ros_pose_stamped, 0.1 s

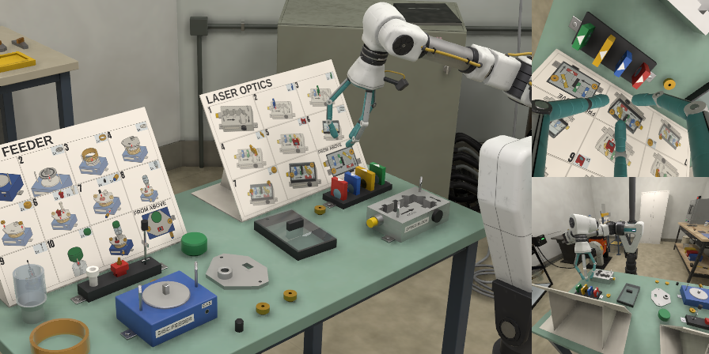R 626 -97 155, 24 11 -97, -16 98 7, 34, tips 0 -23 200, 20 12 200, -20 12 200. Base. Camera -775 1224 946, 72 -56 -42, -61 -79 1
pose: {position: {x: 0.6255, y: -0.0968, z: 0.1549}, orientation: {x: -0.075, y: 0.989, z: 0.044, w: 0.123}}
gripper: {position: 0.0344}
thumb: {thumb_x: 0.0000, thumb_y: -0.0235, thumb_z: 0.1996}
index: {index_x: 0.0203, index_y: 0.0120, index_z: 0.1998}
middle: {middle_x: -0.0204, middle_y: 0.0120, middle_z: 0.1998}
base: {forward: 0.0000, left: 0.0000, turn_left: 0.000}

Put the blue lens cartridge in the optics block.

pose: {position: {x: 0.6194, y: -0.0975, z: 0.1226}, orientation: {x: -0.032, y: 0.999, z: 0.001, w: 0.004}}
thumb: {thumb_x: 0.0000, thumb_y: -0.0233, thumb_z: 0.1998}
index: {index_x: 0.0205, index_y: 0.0122, index_z: 0.1998}
middle: {middle_x: -0.0205, middle_y: 0.0122, middle_z: 0.1998}
base: {forward: 0.0001, left: 0.0000, turn_left: 0.000}
